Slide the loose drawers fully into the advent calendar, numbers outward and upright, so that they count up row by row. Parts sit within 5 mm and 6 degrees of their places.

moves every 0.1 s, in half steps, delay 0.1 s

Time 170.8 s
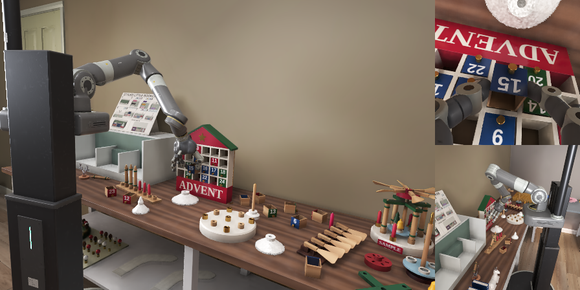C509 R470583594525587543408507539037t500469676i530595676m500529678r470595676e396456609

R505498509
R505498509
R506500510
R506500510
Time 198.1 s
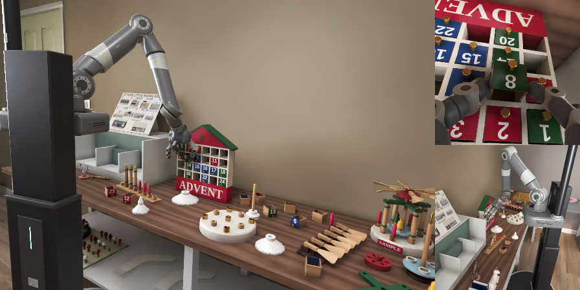C509 R461570604522582554408500538050t500464675i530604671m500536677r470605671e407423576

Rt500493501i500516490
Rt500493501i500514490r500514490
R500500496i500512491r500509493
R489502479i500509493r500506495
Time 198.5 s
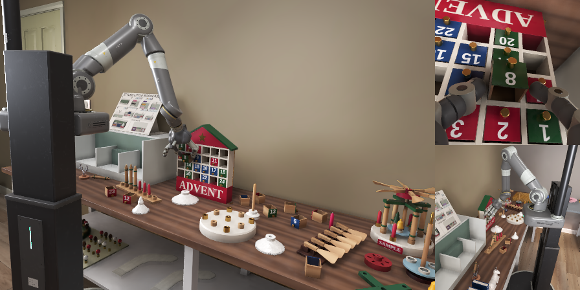C509 R461570604522581554408500538055t500459676i530620661m500538678r470622659e407423576

R478502464t500498500
R472502463t500502500
R469502472501498502500t500503500r500502498
R466506490501494502500t500503500r500503497
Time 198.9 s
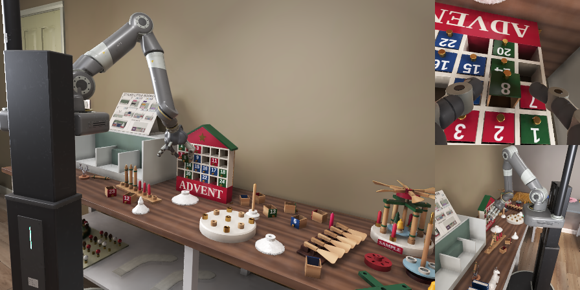C509 R455570597521581554407499537056t500459676i530624657m500538678r470622659e407422574

R468506505500494500500
R475506517500494500500
R488504526500494500500r500504496
R505500532
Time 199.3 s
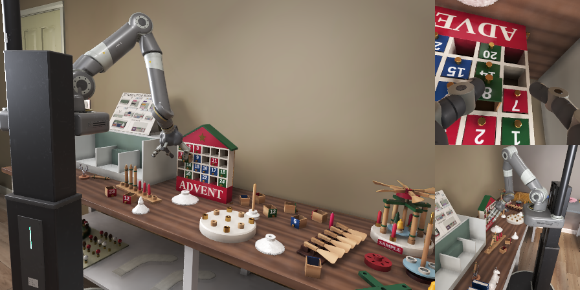C509 R450572600519581555406499533055t500460676i530624657m500538678r470622659e406423576

R518498533
R520496532
R516498526
R510498520
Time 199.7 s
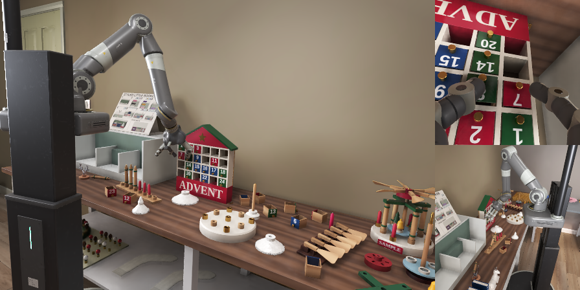C509 R454571607519581555406499533055t500460676i530624657m500538678r470622659e405423577

R507498512
hold
hold
R495494484
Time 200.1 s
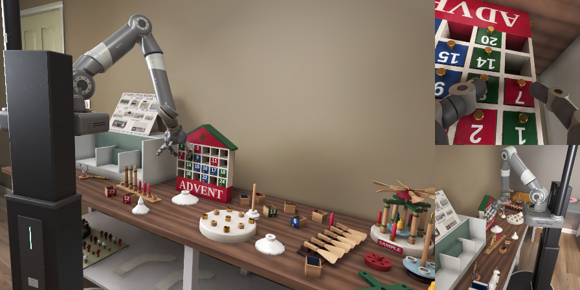C509 R455571607519582555406499534053t500462676i530624657m500538678r470622659e405423578

R490484464
R498462447
R513438445e480454452
R528420450e468448444
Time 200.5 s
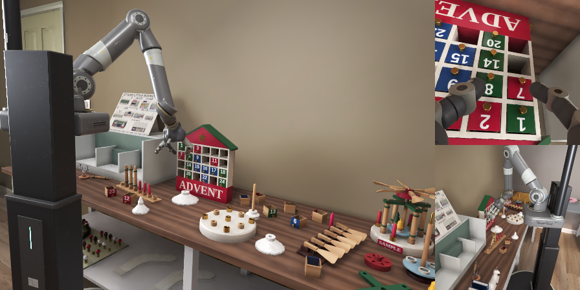C509 R455563598519581555406499533054t500461676i530624657m500538678r470622659e403417570

R535412457499498503500
R541408463
R545406466498502501500
R547404469
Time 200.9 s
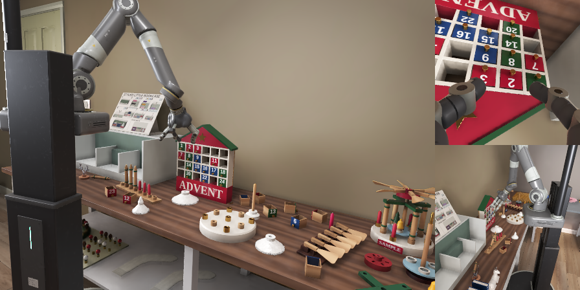C509 R463543589518581555406499533054t500461676i530624657m500538678r470622659e394406557

R547404473
R545406474
R545408474
R543416478
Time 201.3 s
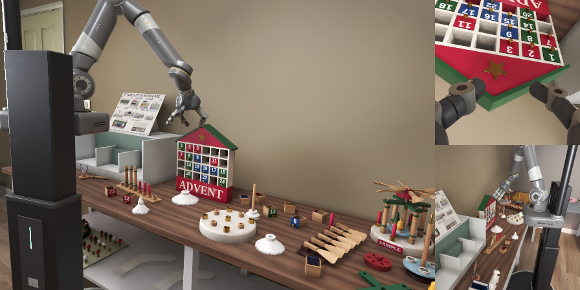C509 R474520583518582555406499533054t500461676i530624657m500538678r470622659e386400548

R538428481
R528446488
R521464492
R511482498
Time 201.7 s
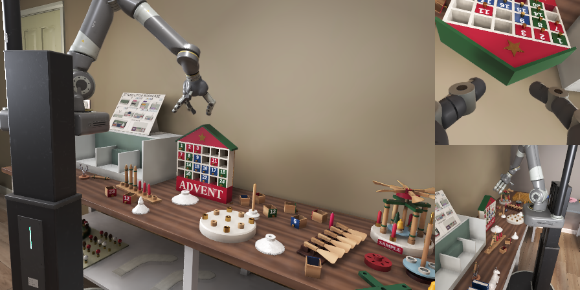C509 R480509580518582555406499534054t500461676i530624657m500538678r470622659e384399545

hold
R498500501
hold
hold
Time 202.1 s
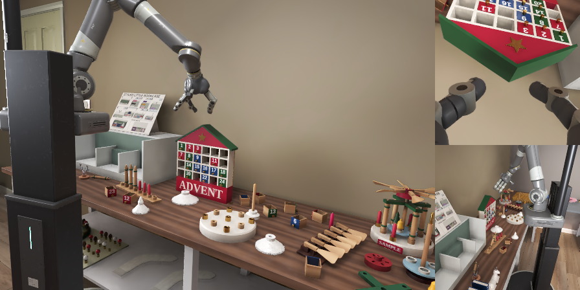C509 R480509580518582555406499533054t500461676i530624657m500538678r470622659e384399545

hold
B502500504
B507500517
B514500535
R500502507 B521501550
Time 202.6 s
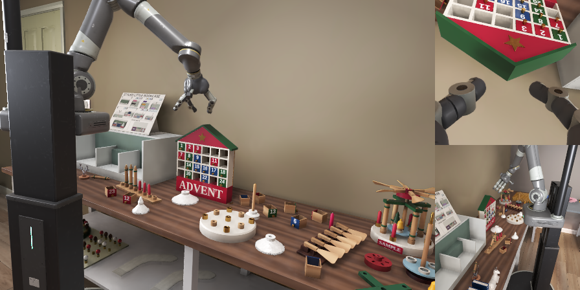C509 R477509589515581556404498529054t500461676i530624657m500538678r470622659e383399550

B525501560
R499500506 B527501562
B525501559
B521501551
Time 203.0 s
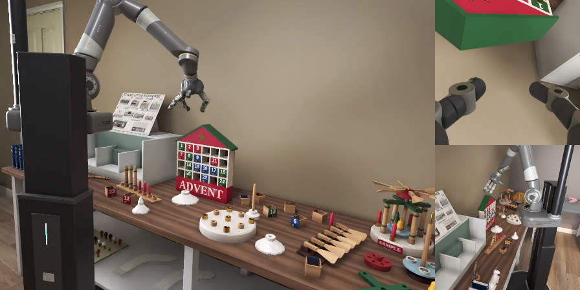C509 R463509622505582557401499511054t500461676i530624657m500538678r470622659e378399566

B515501537
R501498494 B509500520
B500500508
R503500493 B491500510
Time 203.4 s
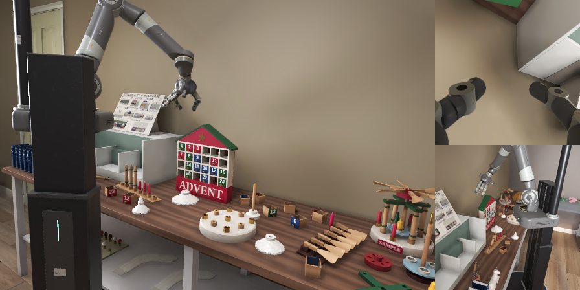C509 R456509635501582557400499503054t500461676i530624657m500538678r470622659e375399572

B482500521
R498498497 B473499533
R497498499 B465499544
R497498499 B458498553
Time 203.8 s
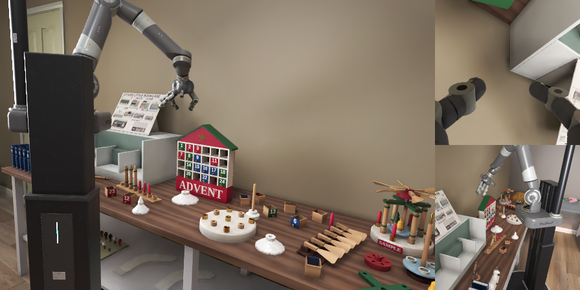C509 R448509633496582558400499495054t500461676i530624657m500538678r470622659e372399562

B452498561
B447497567
B443496572
R500500500 B440496576
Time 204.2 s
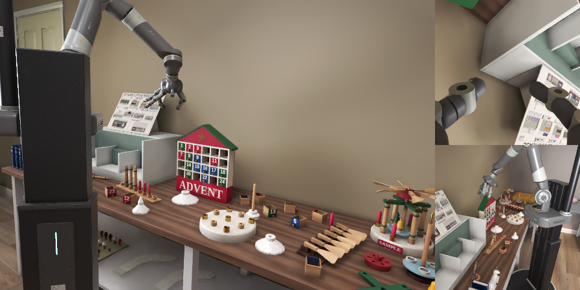C509 R426509626484582555404499473054t500461676i530624657m500538678r470622659e368399542

B439496576
B439496576
B440496575
B443496572
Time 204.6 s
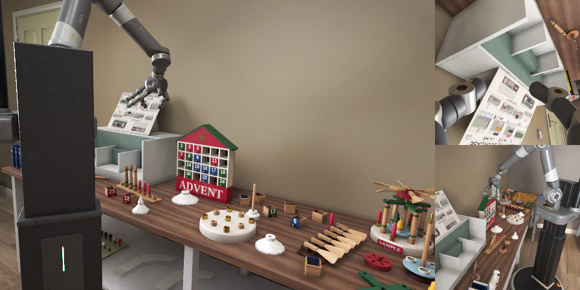C509 R408509615473582551411499454054t500461676i530624657m500538678r470622659e368399518

B447496567
B453497559
B459498550
B466498542
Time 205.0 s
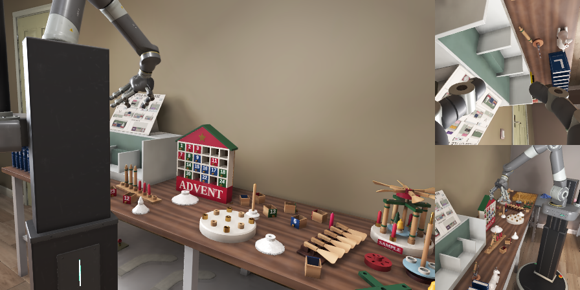C509 R392509601463582545422499438054t500461676i530624657m500538678r470622659e372399499

R501500502 B473499534
B482499522
R501502502 B491499511
R501502502 B494499499
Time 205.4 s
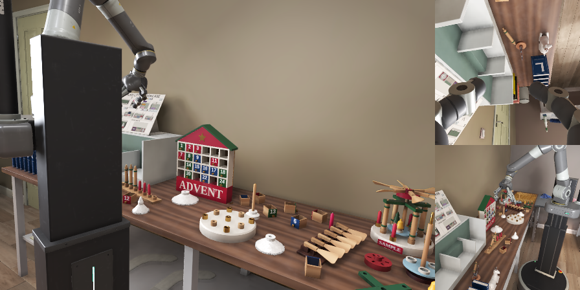C509 R387509593459582541428499431054t500461676i530624657m500538678r470622659e375399492

B487499484
B475500467
R509496495 B463501450
R511496495 B453502438
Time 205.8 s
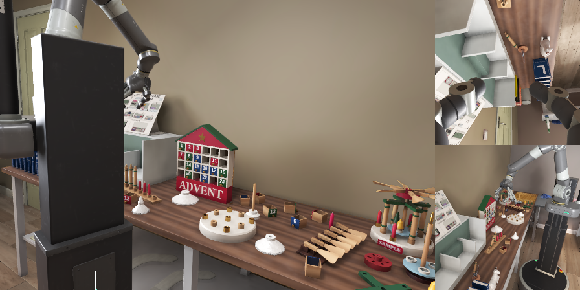C509 R406509587463582544422499437054t500461676i530624657m500538678r470622659e386399486

B447503431
B445503428
R501500497500502500500 B446503429
B450503433
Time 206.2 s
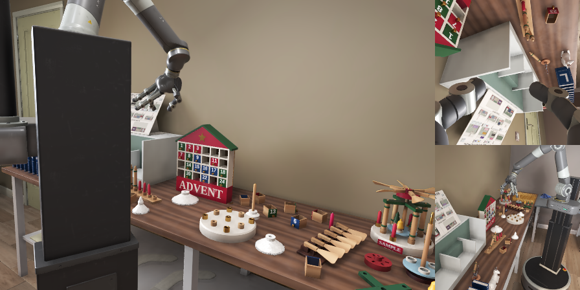C509 R445509566471582550412499452054t500461676i530624657m500538678r470622659e409399469

R497500499 B457503442
B467502456
R495500503 B479501473
B491501488
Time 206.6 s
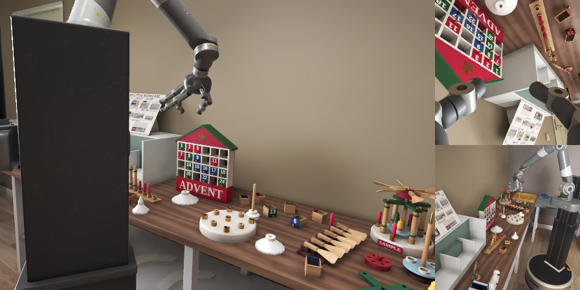C509 R475509543480582554406498467054t500461676i530624657m500538678r470622659e422399455

R493502507499498498500
hold
hold
hold
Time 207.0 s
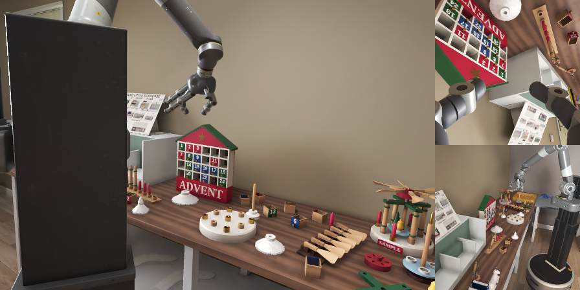C509 R476509542480582554406499467054t500461676i530624657m500538678r470622659e423399455

hold
hold
hold
R500506500e500508500
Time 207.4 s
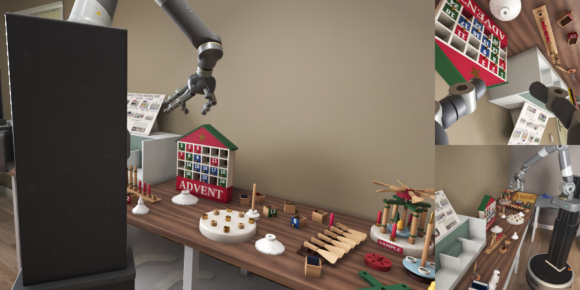C509 R475509542480582554406499467054t500461676i530624657m500538678r470622659e423399455

R500518500e500520500
R500532500e500532500
R500544500e501540502
R500554500e501544506
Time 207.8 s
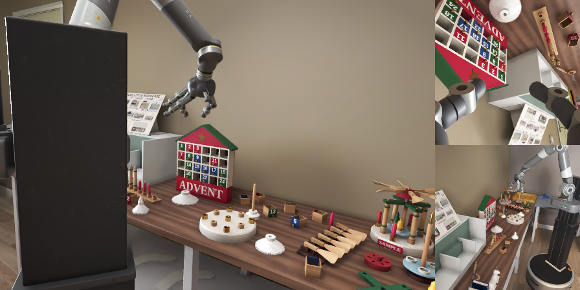C509 R475516542480582554406499467054t500461676i530624657m500538678r470622659e423405455

R500550500e501544506
R500542500e500540500
R500538500e499540498
R500538500e499540498
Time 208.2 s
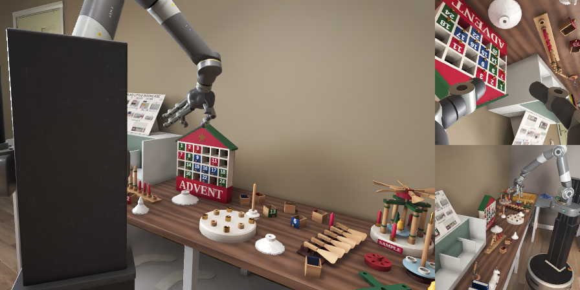C509 R475526542480582554406499467054t500461676i530624657m500538678r470622659e423415456

R500538500e499540498
R500538500e499540498
R500540500e500540500
R500540500e500540500
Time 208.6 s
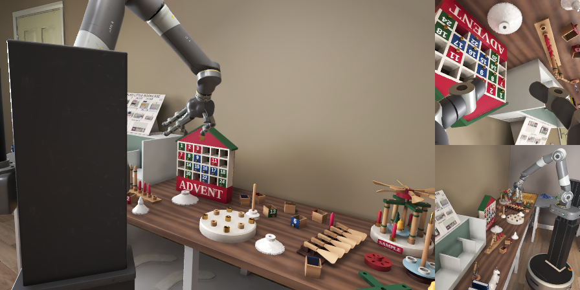C509 R475534542480582554406499467054t500461676i530624657m500538678r470622659e423424456

R500538500e499540498
R500538500e499540498
R500532500e499538494
R500522500e499530491
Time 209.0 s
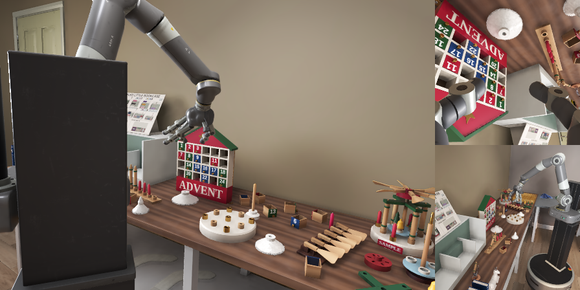C509 R475543542480582554406499467054t500461676i530624657m500538678r470622659e423433456

Re499514494
hold
hold
hold
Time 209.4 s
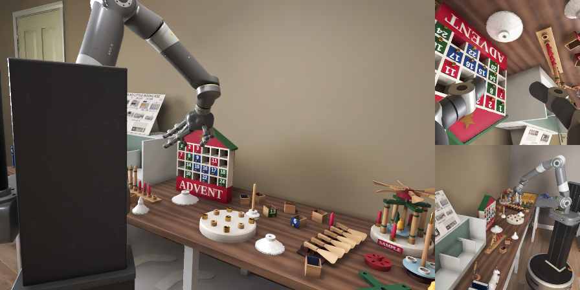C509 R475544542480582554406499467054t500461676i530624657m500538678r470622659e423434455

hold
R483514503500502500500t500496500m500503500
R463530509503506501500
R442544517503510501500t500497500
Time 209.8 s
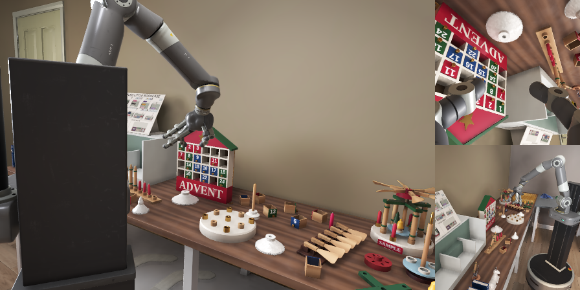C509 R473546543481582554405499468056t500459676i530624657m500539678r470622659e422434455

R430554520503512501500
R419560521503514501500
R412562521503514501500
R408560519502514499500
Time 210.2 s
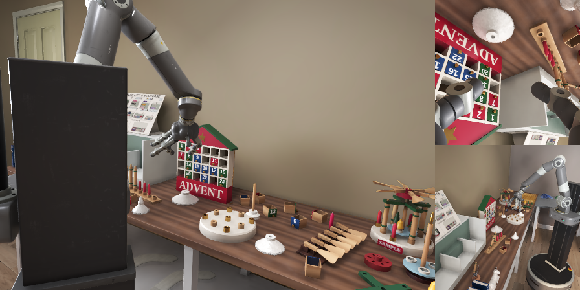C509 R457558547486580558403499477060t500458676i530624657m500540678r470622659e418434456

R407558517499516498500
R404554516497516499500
R403552515497516499500
R406550511499514498500
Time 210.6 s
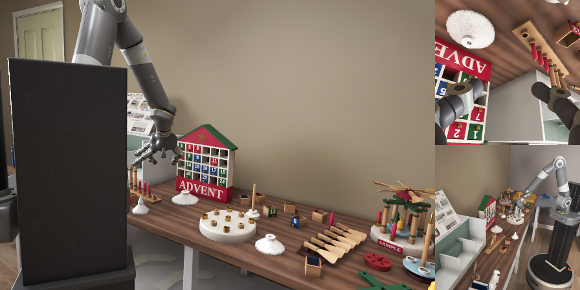C509 R437571551493581558401499489060t500458676i530624657m500540678r470622659e411436461

R410548506499514498500
R413544504498514501500
R417542502498514501500
R417542502500514500500
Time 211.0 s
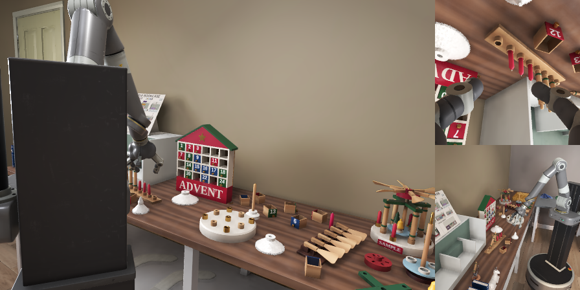C509 R415583553501582557400500502060t500458676i530624657m500540678r470622659e395441467

R414548501502516499500
R418554504502514499500
R435560512500510500500
R459560518500508500500
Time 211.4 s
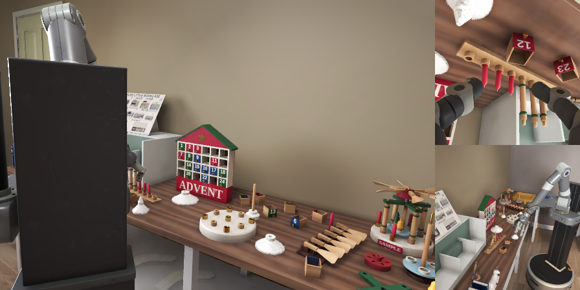C509 R399593553506582557401500511060t500458676i530624657m500540678r470622659e372452471

R485550518
R497532514
hold
R500502500
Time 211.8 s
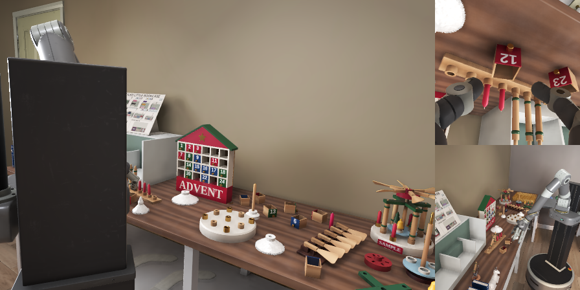C509 R396602557508582556401500514060t500458676i530624657m500540678r470622659e367459476

hold
hold
R503520512501500502500
R505540523t500501500m500499500r500503498e484540536
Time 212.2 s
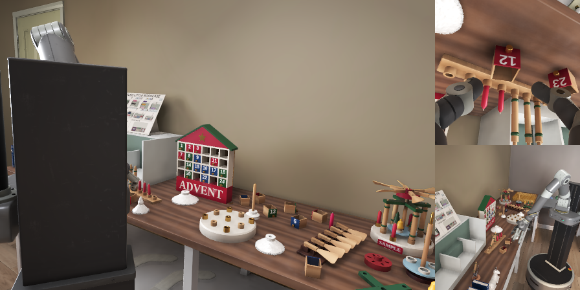C509 R396604557508582557401500514060t500458676i530624657m500540678r470622659e366460478

R505550527t500504499i500498501m500494499r500501499e482550539
R503546524t500503500i500500499m500497500r500502498e488546538
R504538518t500506499i500499501m500492499r500499500e494538532
R502528515t500500501i500502499m500500501r500501499e495528522
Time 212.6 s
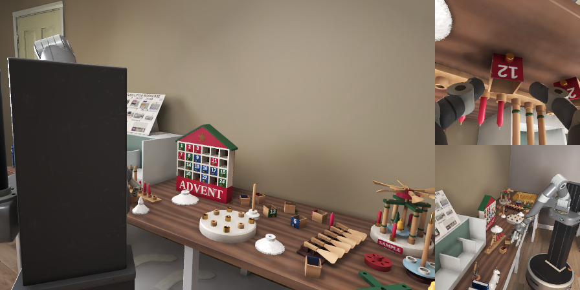C509 R396613562507582557401499514053t500460675i530623658m500537678r470624658e363470486

R501516506m500502501e497516511
Re499504503
R500500500
Rt500505500m500495500
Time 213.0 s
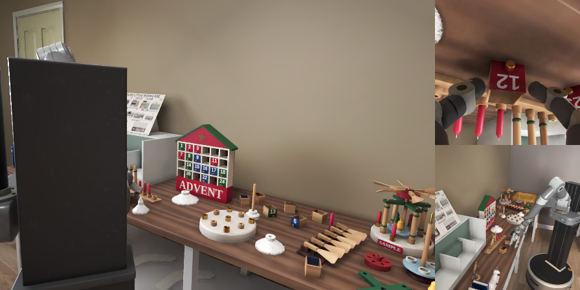C509 R397616564507582557401499514054t500460676i530625657m500537678r470625657e363472487

Rt500513500m500487500
Rt500513500m500487500
Rt500513500m500488500
Rt500510496i500498501m500483494r500497503
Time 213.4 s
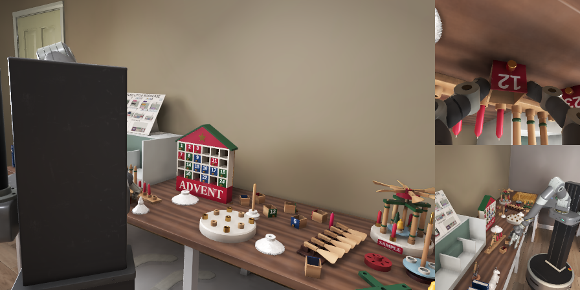C509 R397616564507582557401499514040t500468677i530625657m500531680r470625657e363472487

Rt500520492i500495504m500465485r500493506
Rt500529487i500493506m500453475r500493506
Rt500530487i500492506m500455477r500492506
Rt500532487i500492506m500454477r500492506
